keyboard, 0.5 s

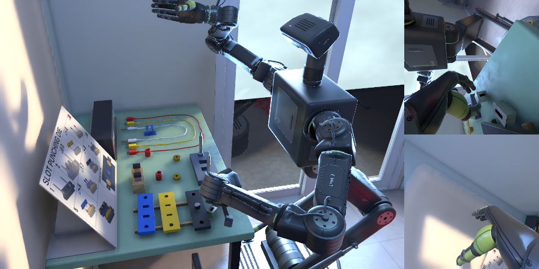R -115 251 1209, -72 -17 -67, -68 -2 73, 96, tips 15 -12 123, 21 106 124, 4 106 125, -13 107 122, -28 104 102. L 62 774 907, -34 71 61, -87 0 -49, 36, tips 15 -21 124, 24 -72 125, 6 -73 125, -10 -40 66, -21 -39 59. Camera 815, 0 52 85, 100 0 0

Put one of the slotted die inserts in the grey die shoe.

L> a1 f14
